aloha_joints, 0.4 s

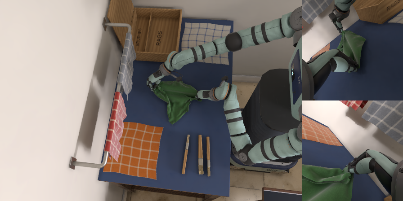R joints 60 12 -24 46 54 -39 4, 710 -33 57, 25 27 -93, 85 40 34, 0, tips 16 32 106, 22 39 105, 4 34 103. L joints 40 17 -52 107 37 -106 108, 450 -17 29, 3 -19 -98, -100 -8 -1, 0, tips 11 -39 105, 22 -42 106, 7 -46 108. Torso joints 237. Base. Camera 519 560 1364, 13 -37 -92, -99 -12 -9
[0.697, 0.291, -0.913, 1.865, 0.648, -1.859, 1.887, 0.00, 0.011, -0.039, 0.105, 0.022, -0.042, 0.106, 0.007, -0.046, 0.108, 1.053, 0.203, -0.423, 0.803, 0.949, -0.679, 0.067, 0.00, 0.016, 0.032, 0.106, 0.022, 0.039, 0.105, 0.004, 0.034, 0.103, 0.237, 0.000, 0.000, 0.000]

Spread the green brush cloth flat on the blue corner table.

[0.732, 0.309, -0.932, 1.826, 0.684, -1.811, 1.799, 0.00, 0.014, -0.058, 0.097, 0.016, -0.029, 0.100, 0.004, -0.034, 0.102, 1.045, 0.204, -0.423, 0.813, 0.942, -0.679, 0.074, 0.01, 0.015, 0.056, 0.097, 0.016, 0.030, 0.100, 0.004, 0.033, 0.103, 0.237, 0.000, 0.000, 0.000]
